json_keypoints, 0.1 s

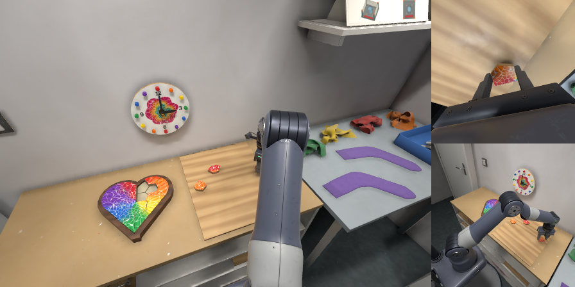R 560 -290 51, -1 0 -100, 70 -72 -1, 51. Base. Camera 22 124 710, 73 -26 -63, -34 -94 0
{"arm": {"points": [561.3, -290.1, 171.3, 535.6, -264.0, 51.7, 585.2, -315.1, 51.1]}, "base": [0.0, 0.0, 0.000]}

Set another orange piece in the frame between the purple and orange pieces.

{"arm": {"points": [560.9, -290.0, 180.6, 538.9, -267.5, 60.8, 581.5, -311.4, 60.4]}, "base": [0.0, -0.1, 0.000]}
